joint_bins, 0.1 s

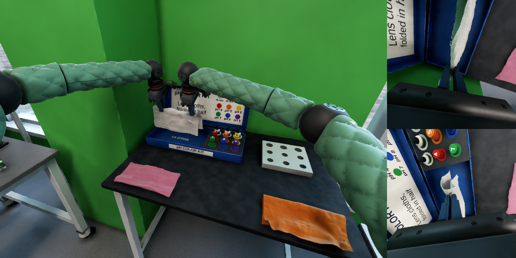R joints 89 12 -81 71 -107 93 -18, 958 77 1013, 24 -5 -97, -94 24 -24, 3. L joints 104 35 -105 76 96 -73 -64, 999 236 1013, 24 -6 -97, -94 24 -25, 9. Torso joints 603. Base. Camera 158 10 1387, 86 6 -50, 8 -100 0

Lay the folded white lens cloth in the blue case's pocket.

128 127 127 125 127 128 126 10 127 126 128 125 128 128 127 15 128 128 128 128
